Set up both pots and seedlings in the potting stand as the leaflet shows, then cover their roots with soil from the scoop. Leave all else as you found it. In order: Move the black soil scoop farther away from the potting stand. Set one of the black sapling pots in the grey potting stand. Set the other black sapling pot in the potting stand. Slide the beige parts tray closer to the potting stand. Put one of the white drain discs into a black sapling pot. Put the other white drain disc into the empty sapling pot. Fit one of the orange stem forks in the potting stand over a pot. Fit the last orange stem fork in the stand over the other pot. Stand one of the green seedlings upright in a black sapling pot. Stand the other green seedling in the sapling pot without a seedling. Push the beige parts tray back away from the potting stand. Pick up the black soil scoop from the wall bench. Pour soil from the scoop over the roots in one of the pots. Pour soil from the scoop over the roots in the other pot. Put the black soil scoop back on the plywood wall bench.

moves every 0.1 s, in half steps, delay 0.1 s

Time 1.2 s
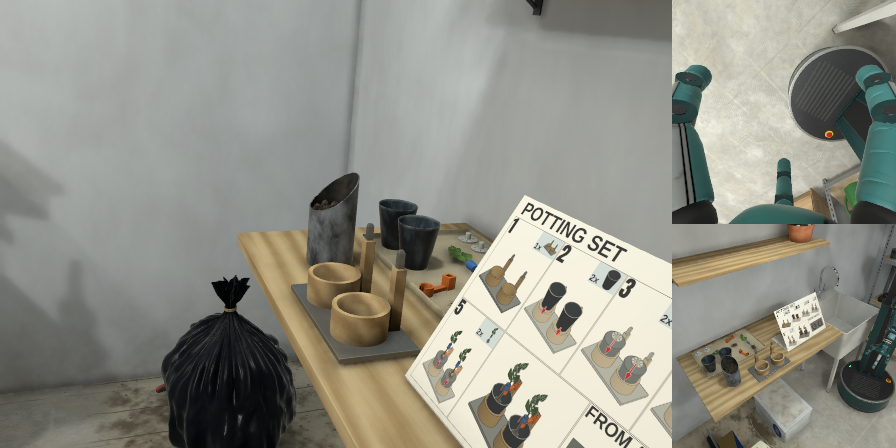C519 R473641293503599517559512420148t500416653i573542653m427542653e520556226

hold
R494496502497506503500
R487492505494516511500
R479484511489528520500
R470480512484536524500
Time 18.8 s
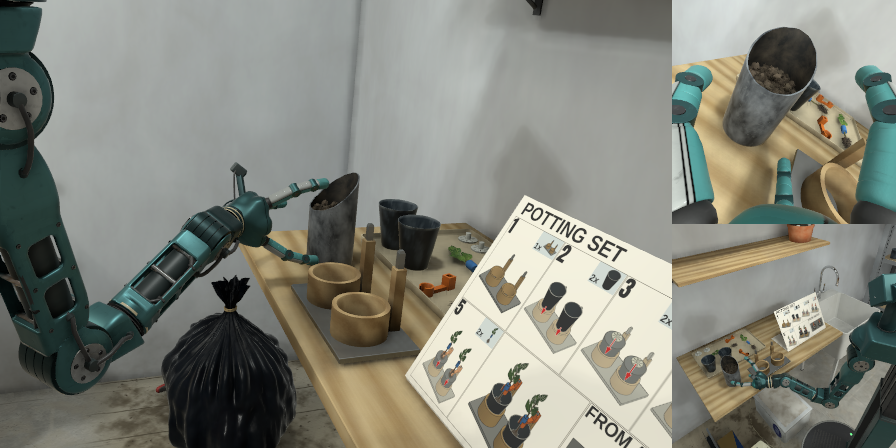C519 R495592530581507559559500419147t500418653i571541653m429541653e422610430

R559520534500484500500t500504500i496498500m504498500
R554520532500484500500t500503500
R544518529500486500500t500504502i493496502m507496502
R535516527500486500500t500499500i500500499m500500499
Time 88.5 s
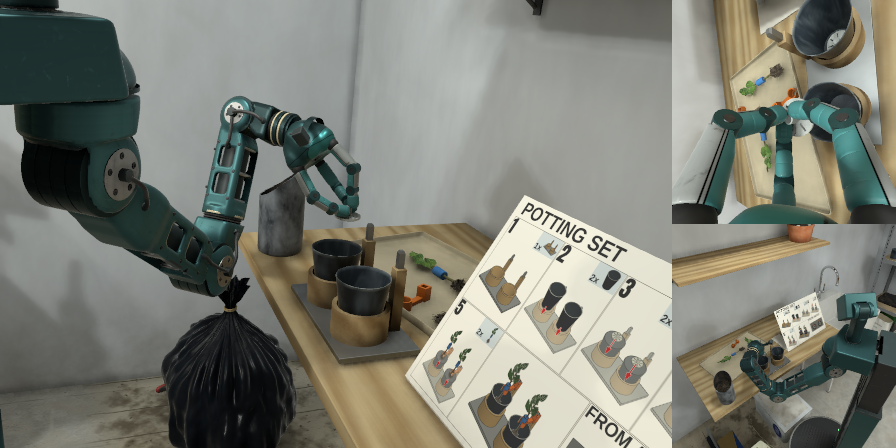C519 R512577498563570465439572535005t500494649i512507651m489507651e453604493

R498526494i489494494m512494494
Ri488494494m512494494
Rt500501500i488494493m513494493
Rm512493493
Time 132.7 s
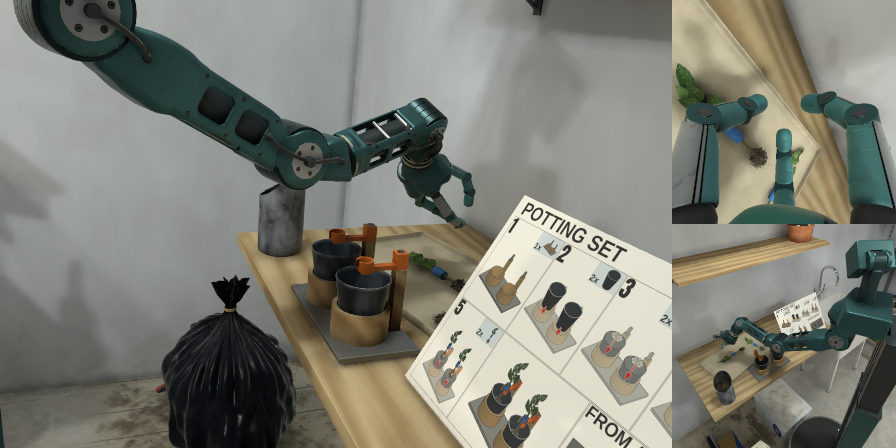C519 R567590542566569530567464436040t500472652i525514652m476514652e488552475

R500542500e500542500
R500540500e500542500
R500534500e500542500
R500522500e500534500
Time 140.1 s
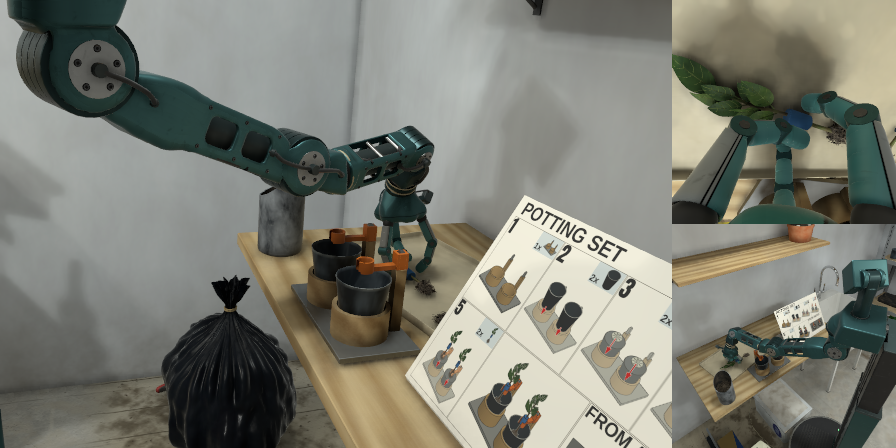C519 R544615535517598487528483406034t500518626i525515652m475515652e489555482

Rt500500502i493496501m507496501
Rt500500501i494496502m506496502
Rt500500497i494496501m506496501
Rt500500498i493496500m508496500
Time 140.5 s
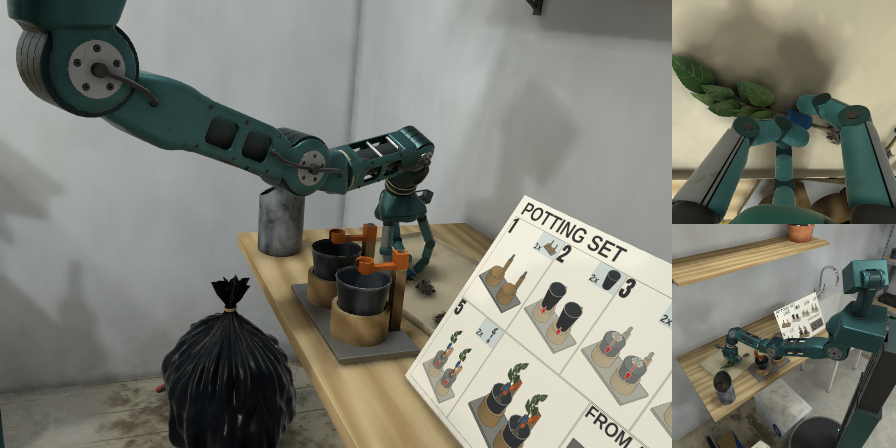C519 R544615535517598487528483406027t500518628i520512654m479512654e489555482

Rt500500498i491495499m507496500
Rt500500499m509495499
Ri493496498m509495497
Ri490494496m511494495
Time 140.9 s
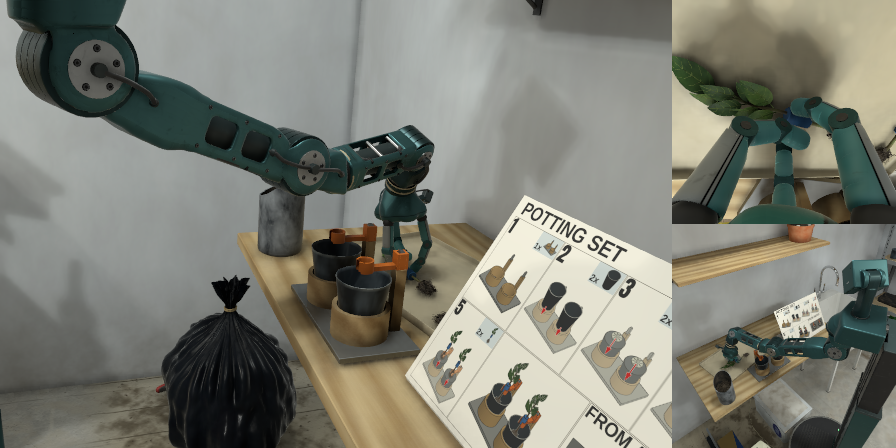C519 R544615535517598487528483406018t500518625i515509654m485509655e489555482

Rt500500501i489494496m510494496
hold
hold
R500478500t500500501
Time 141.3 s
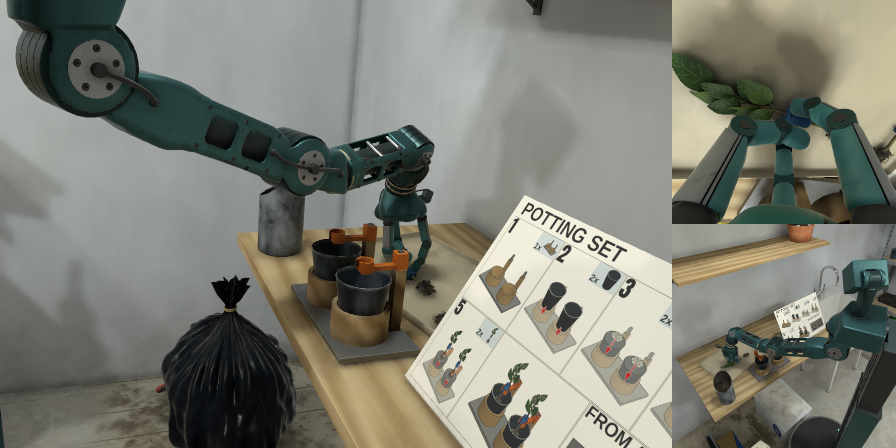C519 R544615535517598487528483406017t500518625i514508655m486508655e489555482

R501454502
R501442502495494493500
R500446500492488486500
R501464502487480479500
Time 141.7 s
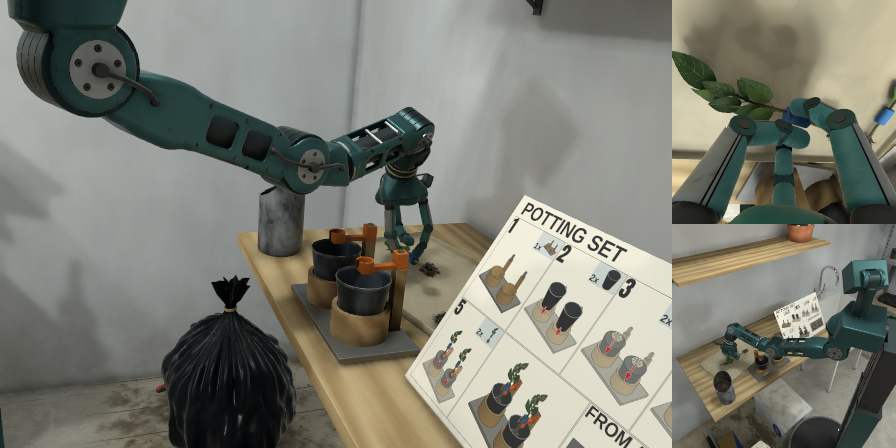C519 R544606535520597486530480407017t500518626i514508655m486508655e489555483

R500484504482472473500
R500498506479468470500
R499502509478466468500
R499500507476466469500
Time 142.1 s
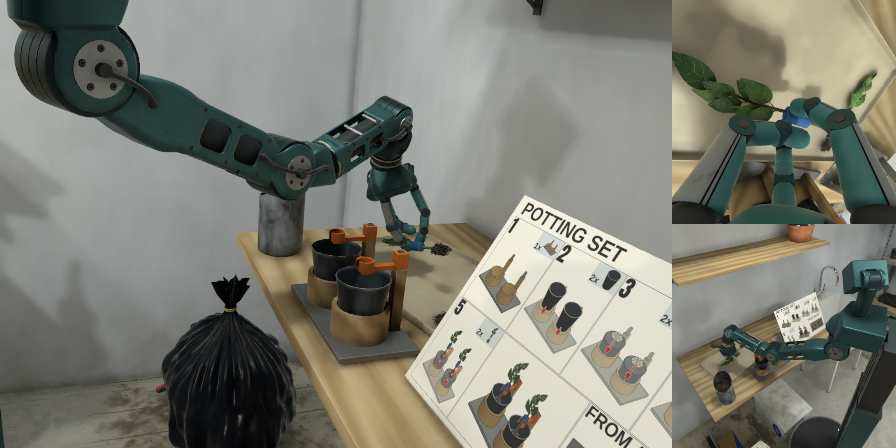C519 R545602536543588481543461418017t500518626i514508655m486508655e484558486

R498496505476466469500
R495494504476468469500
R493494505475468469500
R493490505473468470500
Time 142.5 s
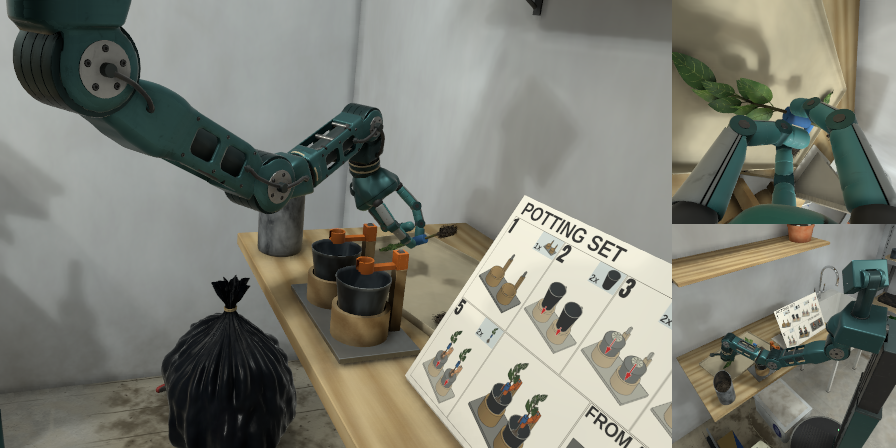C519 R545601537567572480549438439017t500518626i514508655m486508655e476565488

R493488503473468470500
R490486502471468471500
R489484500469470472500
R489484500469470472500
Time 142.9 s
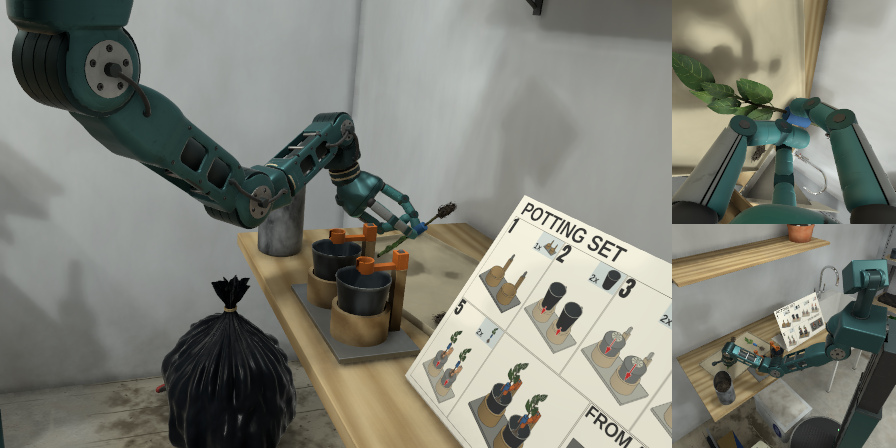C519 R544598538585551486545417467017t500518626i514508655m486508655e468571488

R487484501469470472500
R487482499467472472500
R484480498465472473500
R481478497463474474500
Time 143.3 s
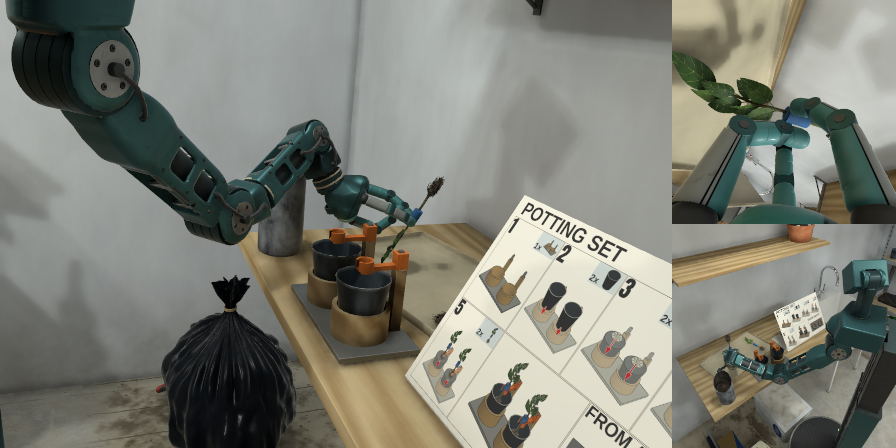C519 R541593538595531496530405497017t500518626i514508655m486508655e461578486

R481478497463474474500
R480476498464474476500
R477476496464476476500
R473474498462478475500
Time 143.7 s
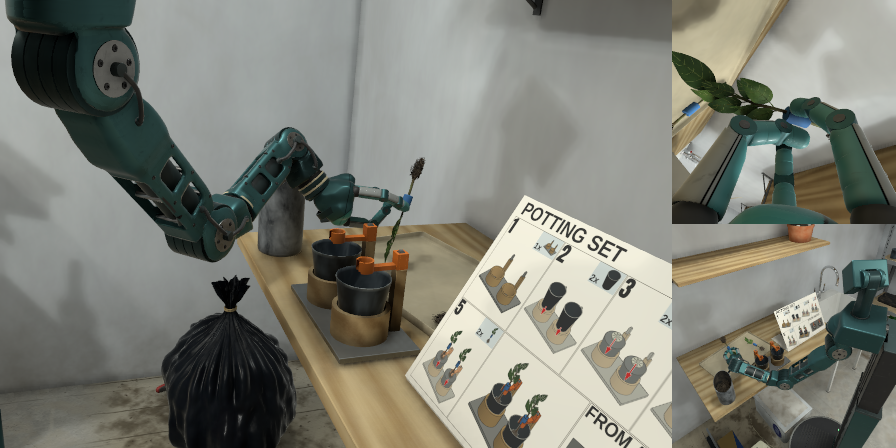C519 R537588538599514510510405528017t500518626i514508655m486508655e455584482

R471474497461478473500
R469472498462478475500
R469474498462480477500
R480482498477488486500
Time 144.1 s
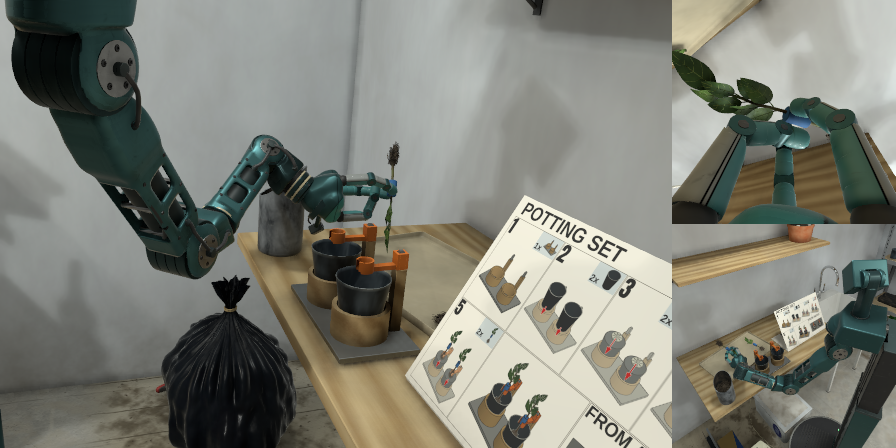C519 R530581538597500525487417554017t500518626i514508655m486508655e449590477

hold
R500500500499500498500
hold
R497498499498500496500
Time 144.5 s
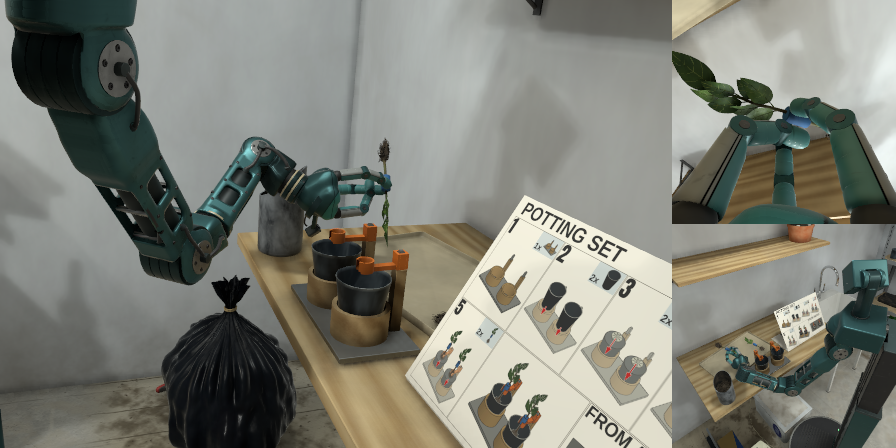C519 R529580538596498528481422559017t500518626i514508655m486508655e447591475

R484488498485494489500
R469476493466488479500
R461472490458484476500
R459472489457484474500
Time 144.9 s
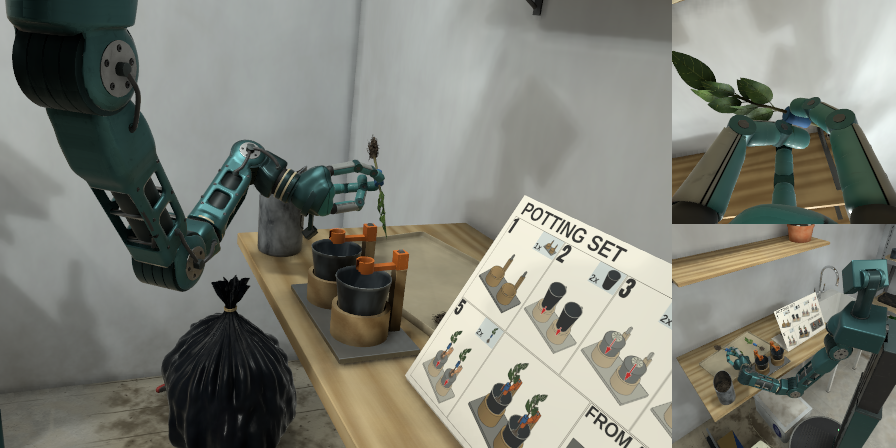C519 R524577537593494535469435570017t500518626i514508655m486508655e445593473

R458474487457488474500
R459476484457490474500
R460478482457492474500
R460480477457494474500
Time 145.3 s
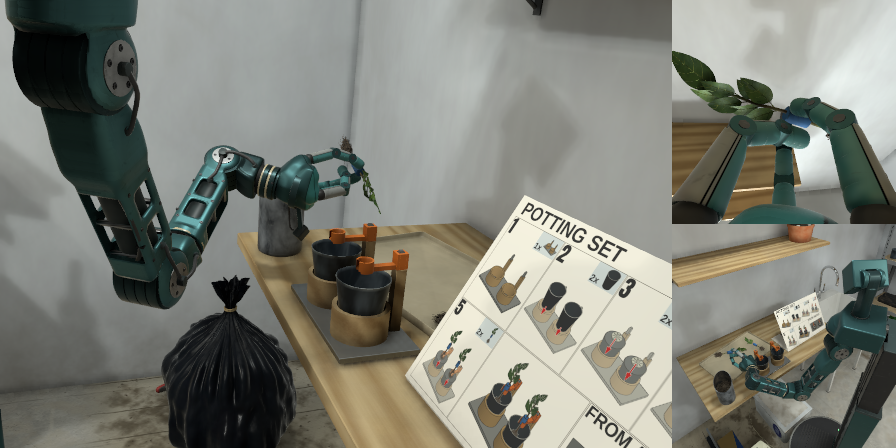C519 R515571534588491547453468582017t500518626i514508655m486508655e440597465

R462482475455496475500
R465482471455498475500
R466484471455500475500
R469488467455502475500
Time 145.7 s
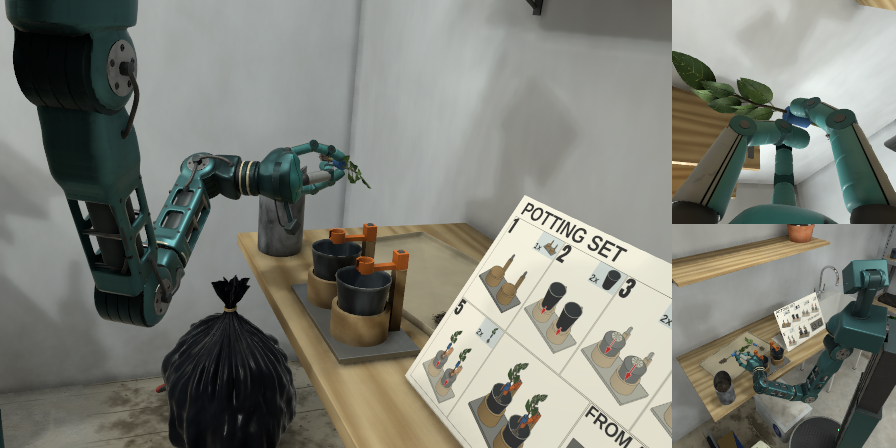C519 R507567529585492552448506585017t500518626i514508655m486508655e436601457

R470490465455504475500
R472488464455506475500
R474488463456508477500
R477490460456510477500
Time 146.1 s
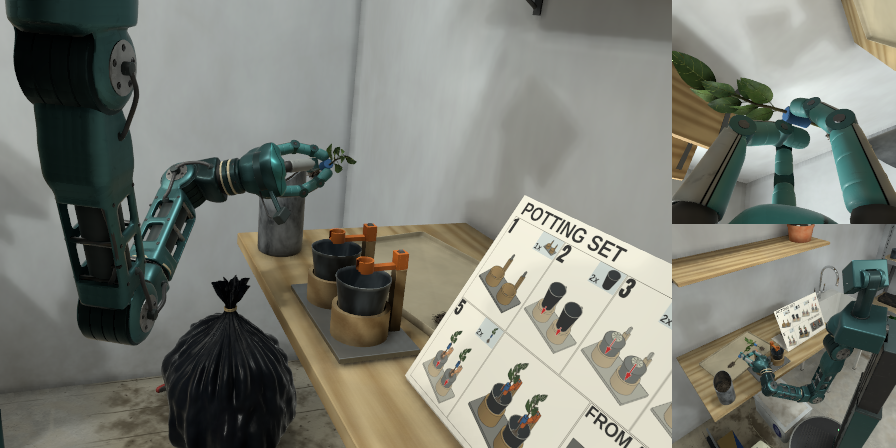C519 R500564521586495551456543579017t500518626i514508655m486508655e433603448

R479490459456512477500
R479490459456514477500
R481488458458514476500
R482486456458516476500
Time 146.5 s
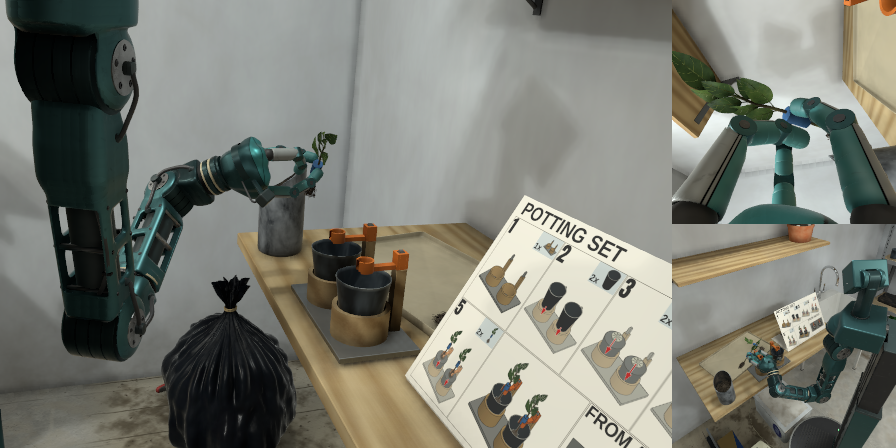C519 R495562512590497544472573562017t500518626i514508655m486508655e431605440

R482486456458516476500
R481484458458518476500
R480482456460520475500
R480482456462520475500
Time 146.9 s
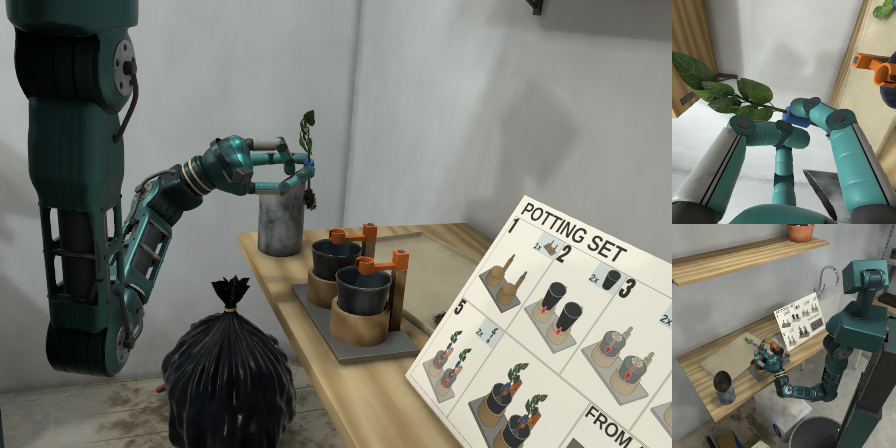C519 R491559502594494533493593537017t500518626i514508655m486508655e430605430

R481482458462520475500
R483484464467520477500
R494502474476514484500
R504520490485508491500
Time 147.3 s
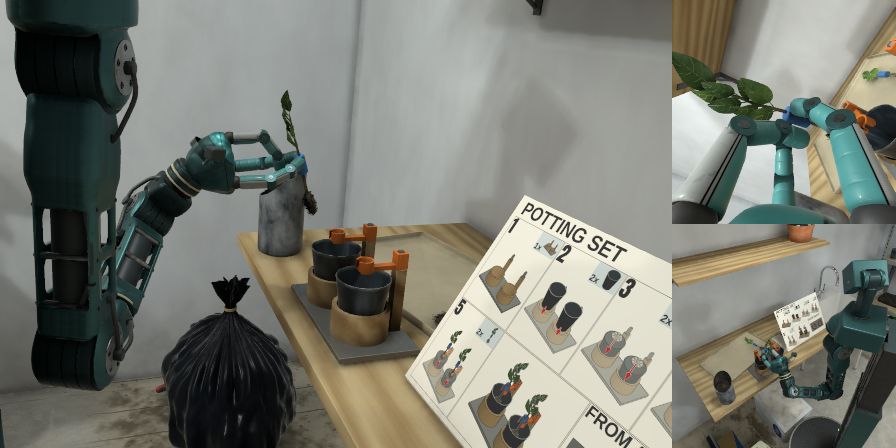C519 R487555494596485522513599511017t500518626i514508655m486508655e429605422

R506518498
R502506499499500498500
hold
hold
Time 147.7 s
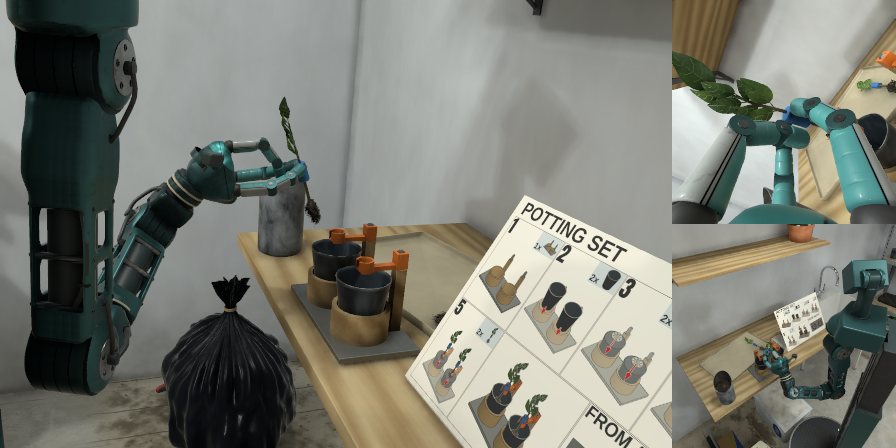C519 R488558493596483521516598506017t500518626i514508655m486508655e429604419

R505520502
R512540504
R515548505501500497500
R515546505
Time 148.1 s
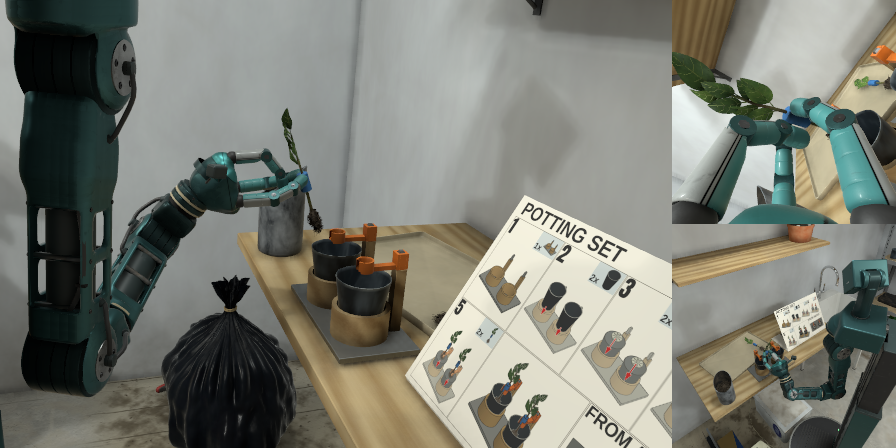C519 R490563493596482521517598506017t500518626i514508655m486508655e428604418

R516542507500500500500
R516540507499500503500
R515538505500500504500
R515534505498500505500
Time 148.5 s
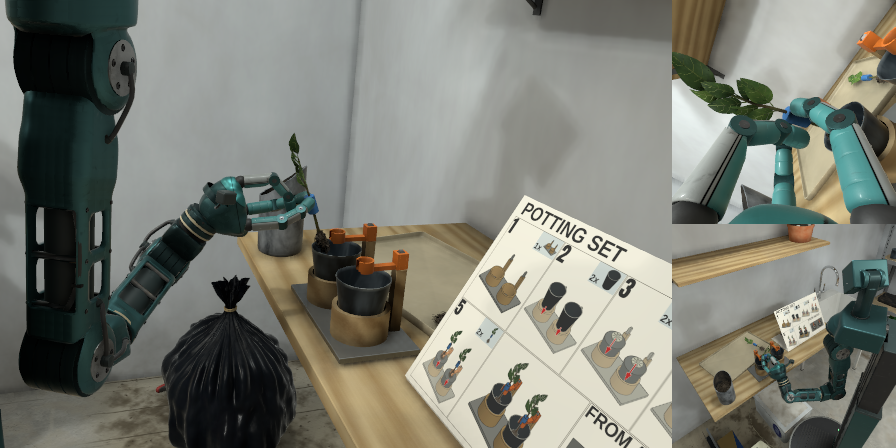C519 R493573494596482521517598506017t500518626i514508655m486508655e427604419

R515522505497500510500
R515510505496500512500
R514502503495500515500
R512500504495500515500
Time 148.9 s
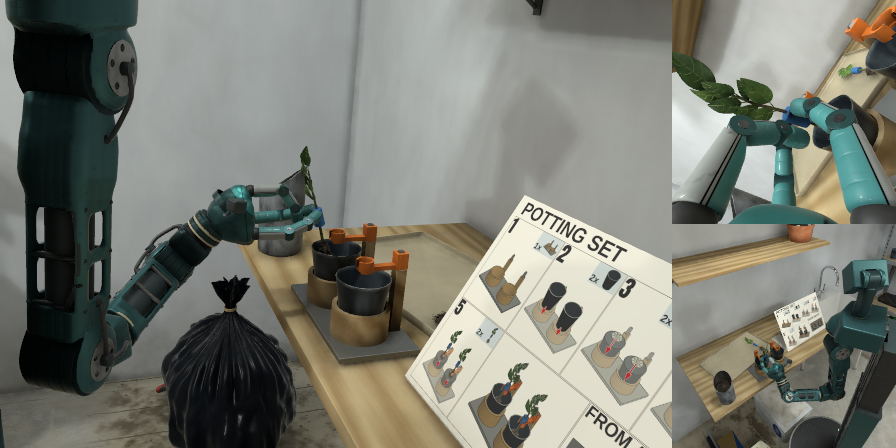C519 R496577495597490521510599504017t500518626i514508655m486508655e427604419

R512500504495500515500
R510500504496500512500
R505500502499500507500
hold
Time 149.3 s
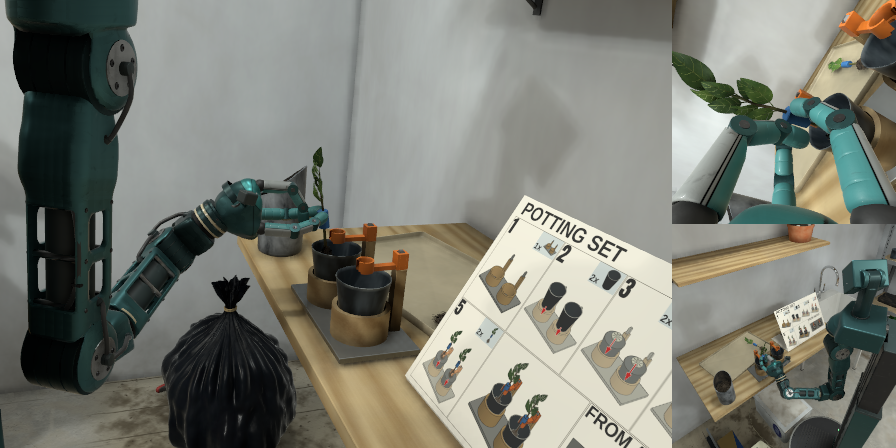C519 R499577496598500522500600501017t500518626i514508655m486508655e427604420

R500500500
hold
R502500499
R507498501498500505500
R512498504497500508500
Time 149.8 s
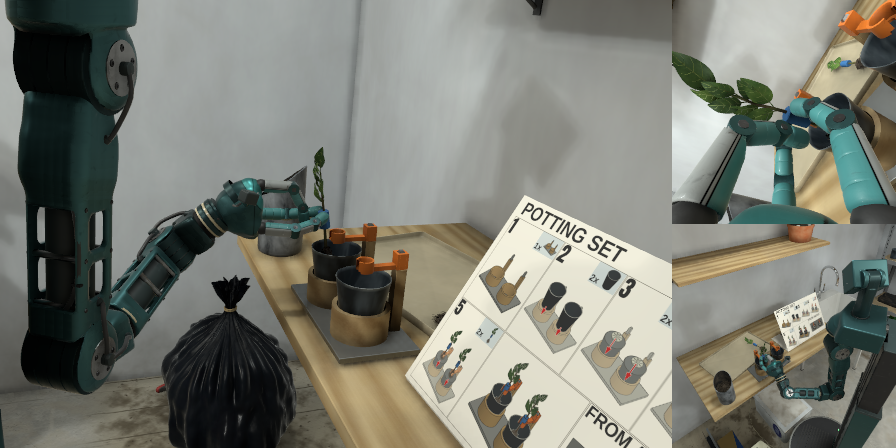C519 R499578496598501522499600501017t500518626i514508655m486508655e427604420

R515498505497500510500
R515498505497500510500
R515496505497500510500
R515498505497500510500
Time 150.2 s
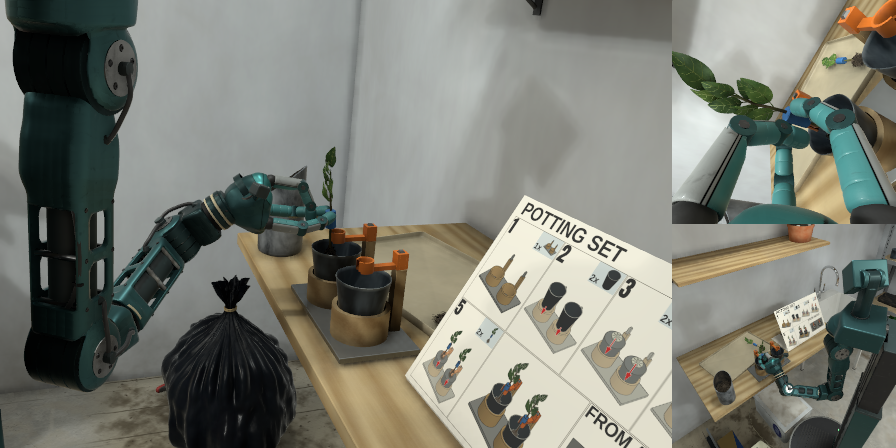C519 R502577497597508521492600499017t500518626i514508655m486508655e427605422

R515498505499500507500
R512498504499500507500
R508502503
R503506501499500503500
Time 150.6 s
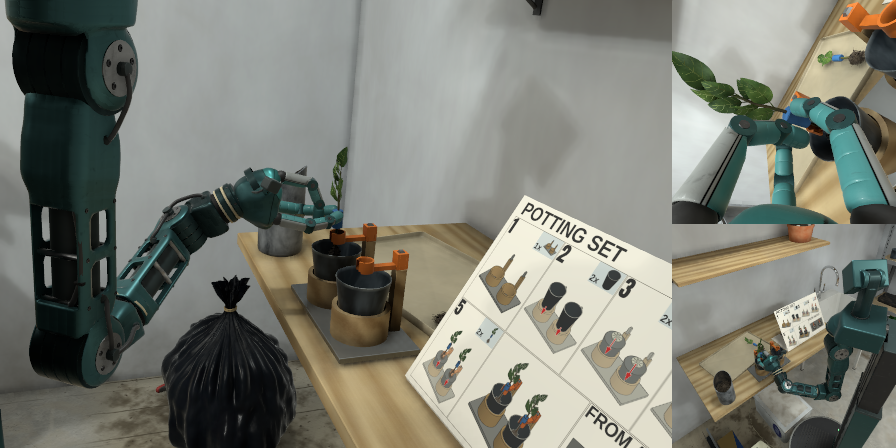C519 R505577498597514521486599498017t500518626i514508655m486508655e428605425

R502512499
R500516500499500503500
R500518500
R500518500499500503500
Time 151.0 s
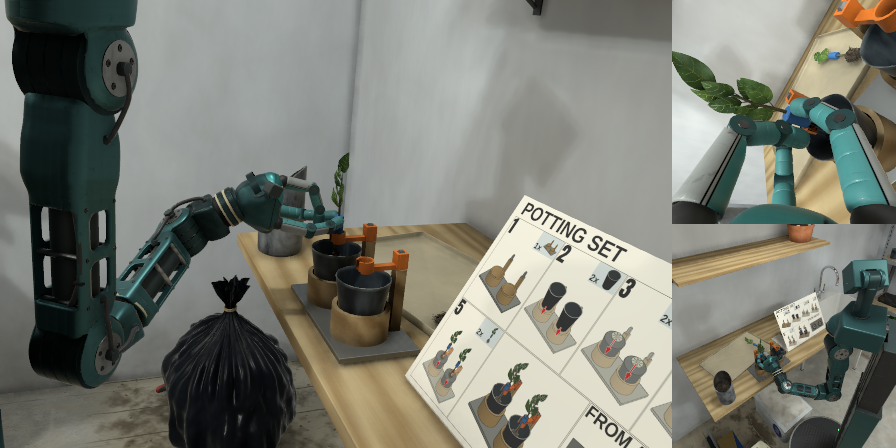C519 R506580498596516521484599497017t500518626i514508655m486508655e428605425

hold
R500504500
hold
hold
Rt500499503i506503500m494504500
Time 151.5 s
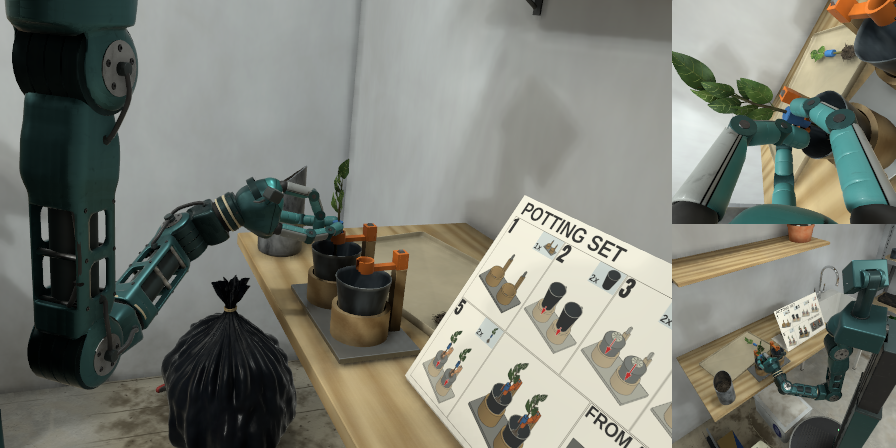C519 R506582498596517521484599497017t500518626i514508655m486508655e428605424

Rt500499504i507504500
Rt500499504i506504499m494504499
Rt500499504i506503499m495503499
Ri502501499m497501499
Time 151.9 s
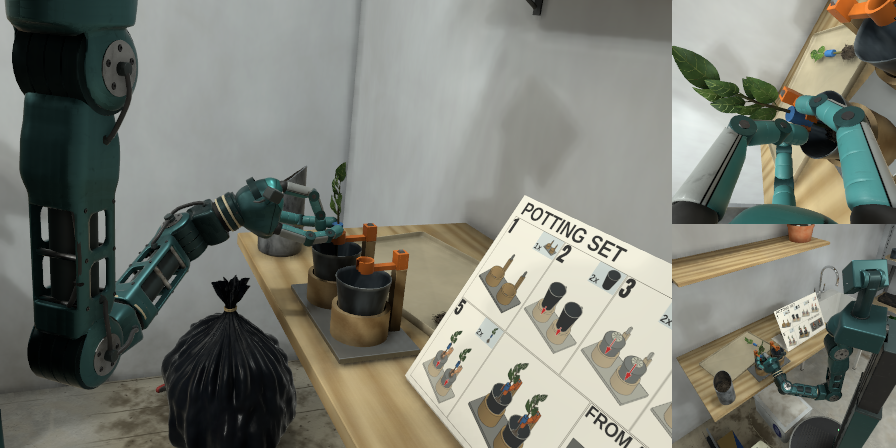C519 R506582498596517521484599497026t500517631i520512654m480512655e428605424

Rt500500499i501501499m499501499
Rt500501497m500500499
Rt500500498m500500499
Rt500500498
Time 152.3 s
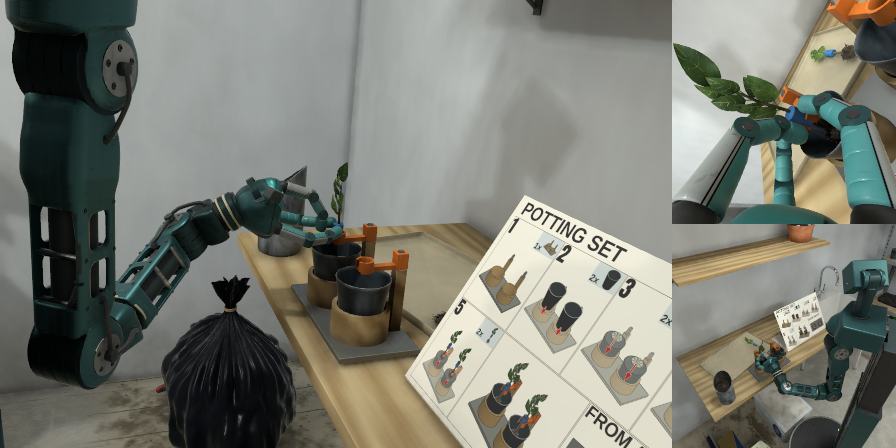C519 R506582498596517521484599497028t500517630i522512653m478512653e428605424

Rt500500498i500500499
Rt500500498
Rt500501497
Rt500501497
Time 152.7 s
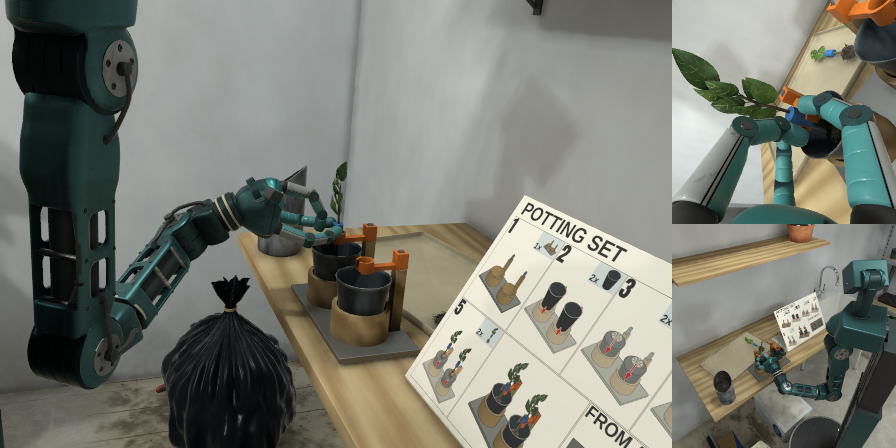C519 R506582498596517521484599497028t500517628i521512652m478513653e428605424

hold
hold
hold
R479490496503500501500t500500501
R458478493505500502500
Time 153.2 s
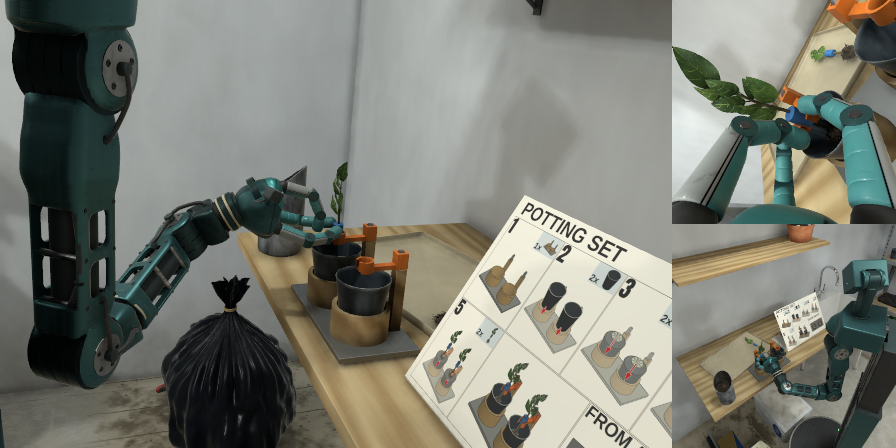C519 R506582498596517521484599497029t500518625i522512652m478513653e428605424

R460478501516498508500t500500501
R475484512528496515500t500500502
R492490523538496519500t500499502
R506494530544494523500t500499502
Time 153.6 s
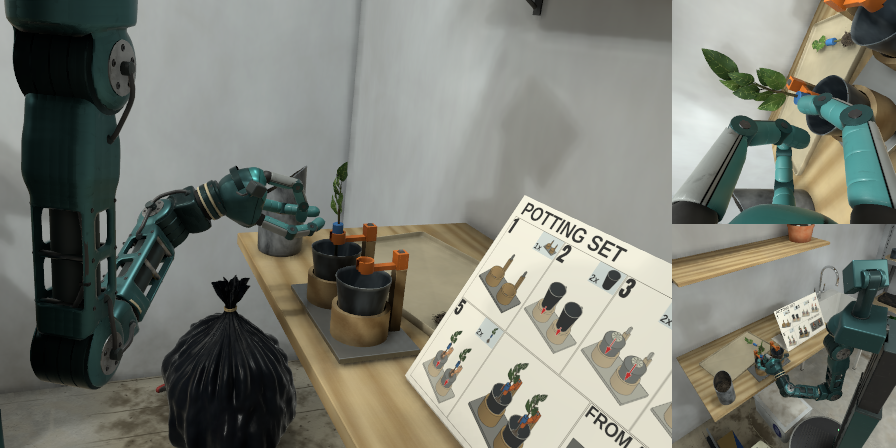C519 R498578498595520525478597508029t500518627i522512652m478513653e429605424

R512494534546494522500t500499503
R509494533546494522500t500499503
R507492534546494522500t500500501
R510490535546494522500t500501497
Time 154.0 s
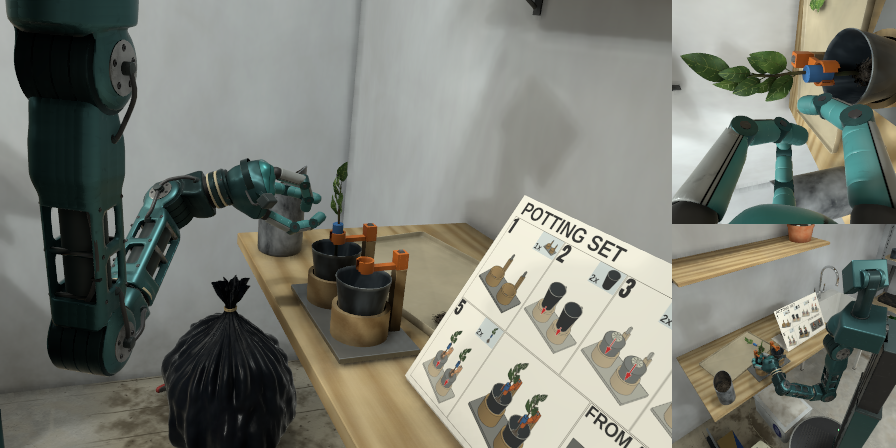C519 R500577506590524536462584538028t500517630i522512652m478513653e430605432

R511488537546496522500
R511486537548496522500
R508486536548496522500
R510484535546496522500
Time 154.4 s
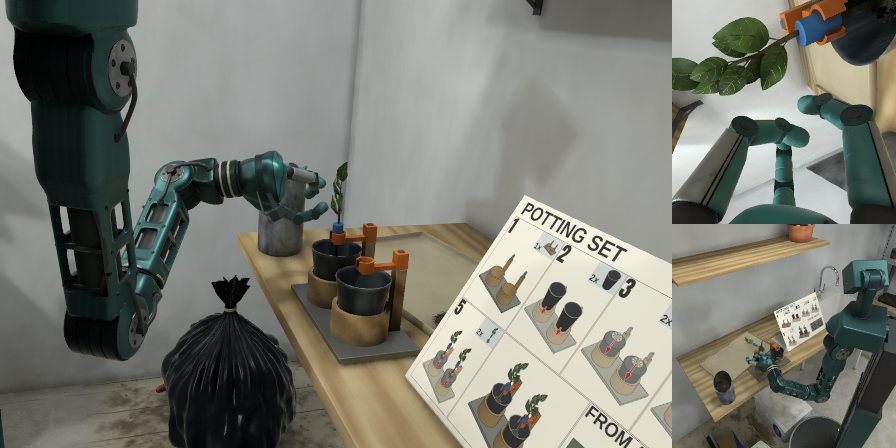C519 R502574514584523548448559562029t500518627i522512652m478513653e432605441

R510482535546496522500t500500501
R511482537546496522500t500499502
R513482536546496522500t500499502
R514480533546498522500t500499502
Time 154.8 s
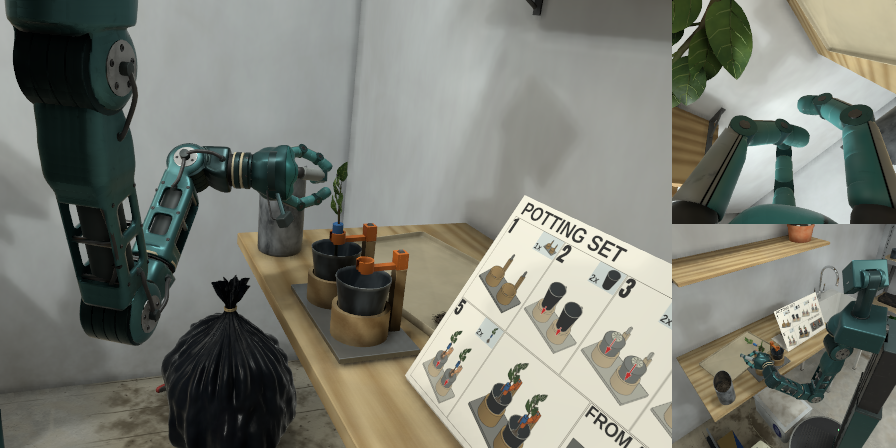C519 R504571522579518558439525575029t500518628i522512652m478513653e434603449

R513480531547498524500t500500501
R515480531547500524500t500501498
R517482530545500525500t500501497
R520482528545500525500
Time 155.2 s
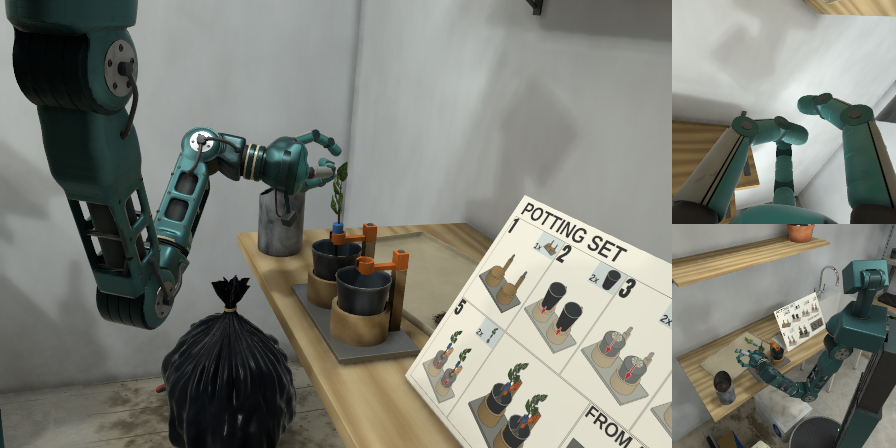C519 R507566529576509564437487577028t500517630i522512652m478513653e437601457

R522480528545500525500
R523480525545502525500
R524482521543504526500t500500501
R525482518544504528500
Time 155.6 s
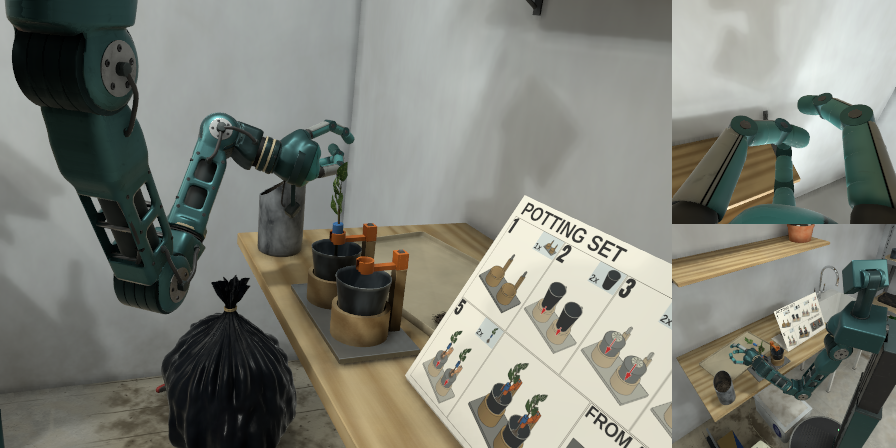C519 R511562535576501565444451566029t500518627i522512652m478513653e441598464

R529482514544504528500t500499502
R531484511544506528500t500499502
R533486508542508528500
R534486503542508528500t500501498
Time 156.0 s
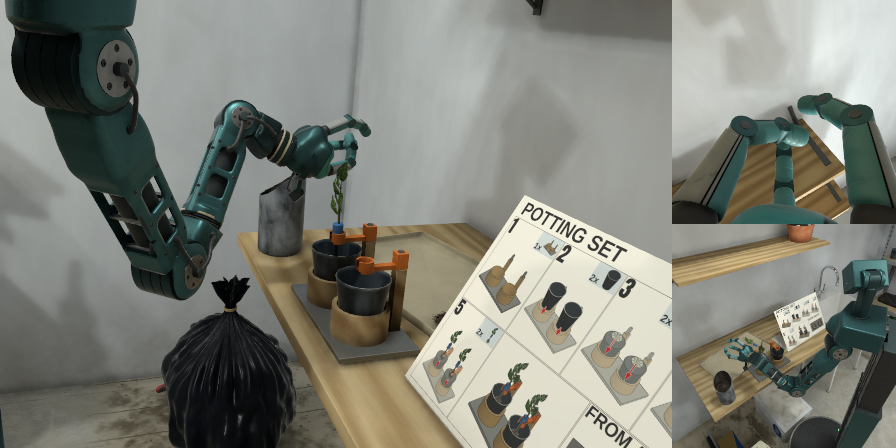C519 R518558539579495561459421546028t500517629i522512652m478513653e446594470

R536486498542510528500
R537486496542512528500
R537486491542512528500
R536490487538512525500
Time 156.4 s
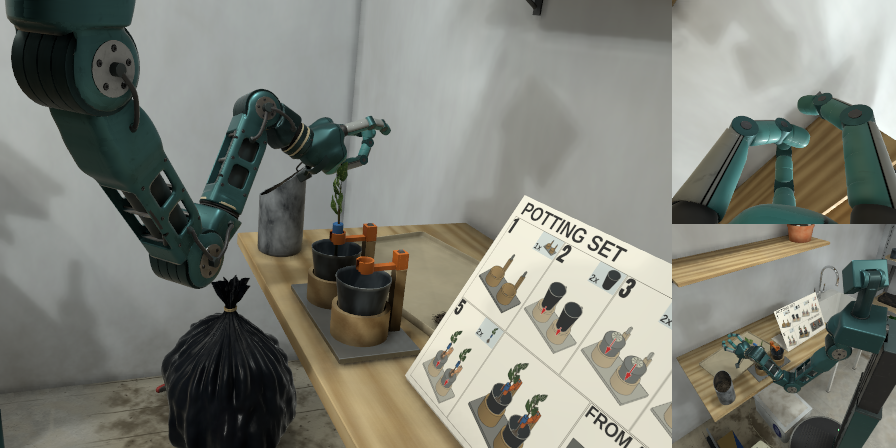C519 R526555538585494552480404520029t500518627i522512652m478513653e452591473

R522494491522508517500t500499501
R507498497507502506500t500499502
Rt500499502
Rt500499503
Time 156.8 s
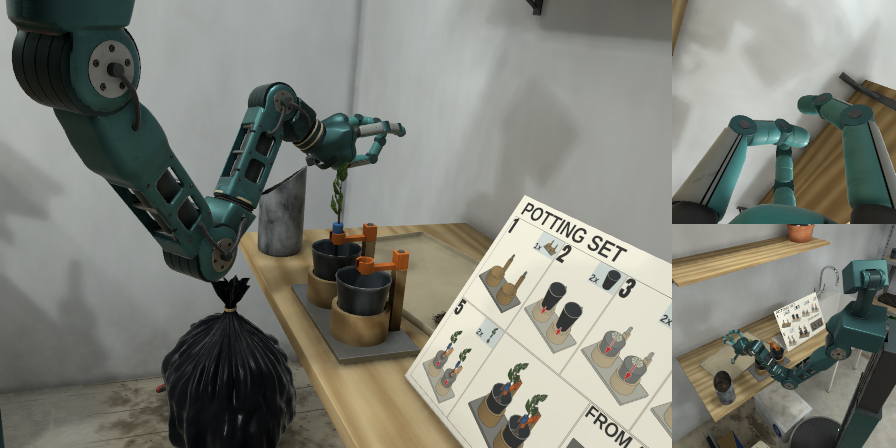C519 R531553536589496546493400503028t500518628i522512652m478513653e456589474

R502498499503500501500t500500501
R516496491517506510500t500501498
R532492483532514521500t500501497
R540492477538516525500
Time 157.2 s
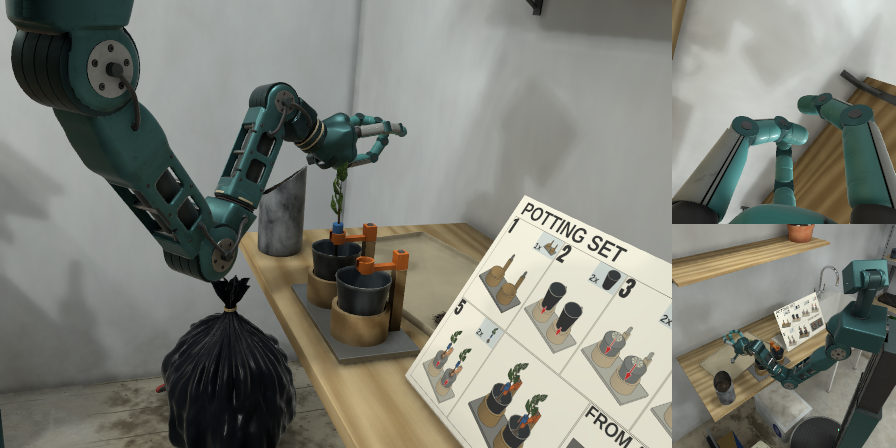C519 R532553536589496545496400498028t500517630i522512652m478513653e457589474

R541492473539518527500
R539492469540520529500
R538494465538520530500t500500501
R537498463537520528500
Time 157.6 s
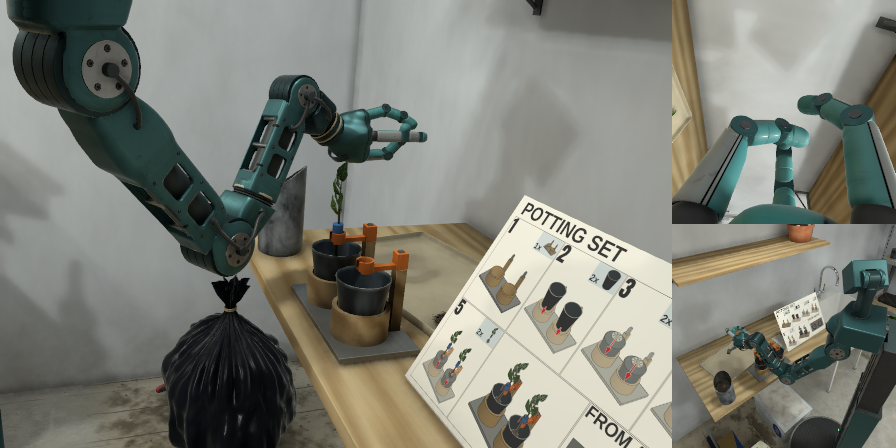C519 R541552530595503531514406468029t500518628i522512652m478513653e463586474

R538500461537522526500t500499502
R538500461537524526500
R536502461537524528500t500500498
R534506462535526529500t500501497
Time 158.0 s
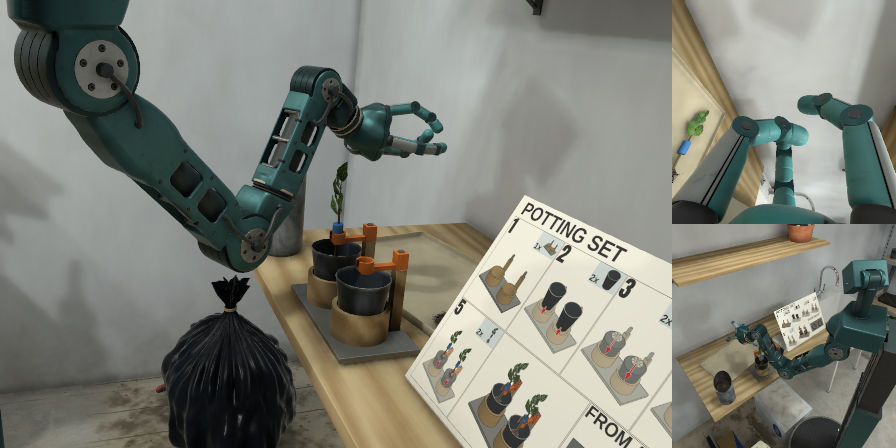C519 R549552521597516518523423441028t500517630i522512652m478513653e470583473

R534508460534526529500
R532512463534526529500
R533514465533528528500
R531516466531528528500t500500501
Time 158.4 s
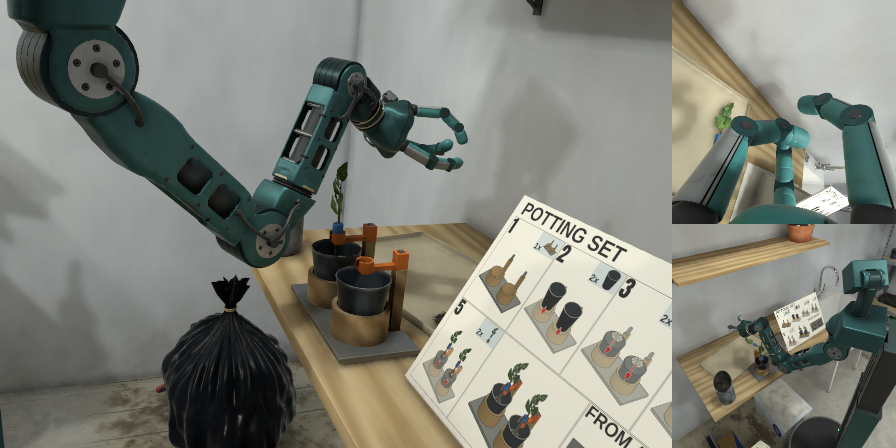C519 R556554512594534505524447418029t500518627i522512652m478513653e477579471

R532520467530528531500
R532524472530530531500t500499502
R531526475527532530500t500499502
R530528477527532530500t500499503
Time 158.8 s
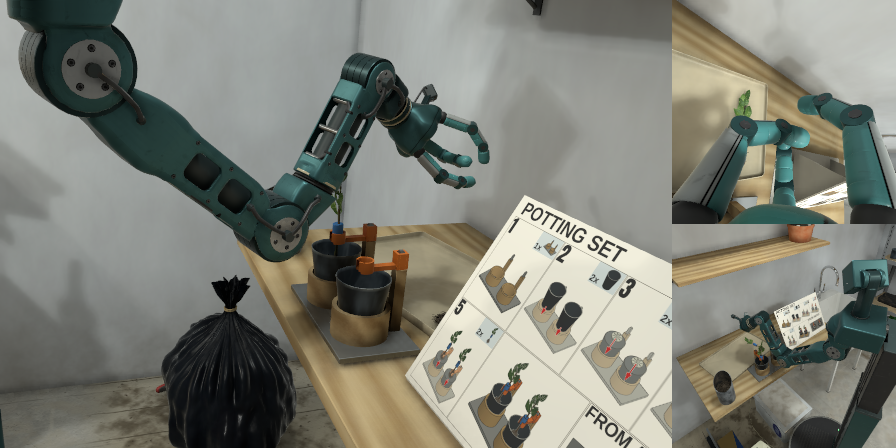C519 R563559505584554496513472405029t500518628i522512652m478513653e483576468

R528530480526532532500t500500501
R527534482524530533500t500501498
R526536485524532531500
R524540486524534531500
